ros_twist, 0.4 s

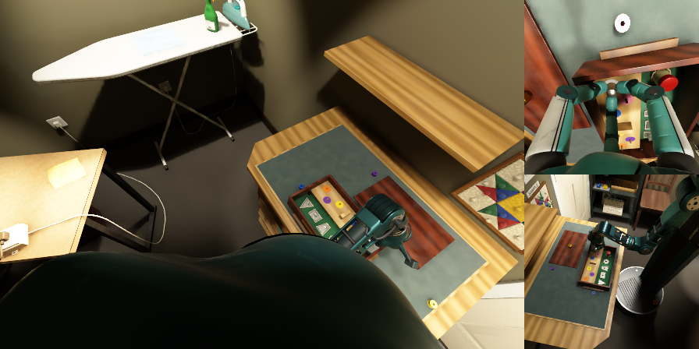R 402 -205 62, 2 2 -100, -27 96 2, 16, tips 0 -17 151, 14 8 151, -13 8 151. Base. Camera 91 29 765, 47 22 -86, 43 -90 0

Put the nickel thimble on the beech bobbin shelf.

twist: {linear: {x: 0.033, y: 0.003, z: 0.082}, angular: {x: 0.00, y: 0.00, z: 0.13}}
gripper: {position: 0.024}
thumb: {thumb_x: 0.000, thumb_y: -0.011, thumb_z: 0.002}
index: {index_x: 0.008, index_y: 0.005, index_z: 0.002}
middle: {middle_x: -0.011, middle_y: 0.006, middle_z: 0.002}
cmd_vel: {linear: {x: 0.000, y: 0.000}, angular: {z: 0.000}}
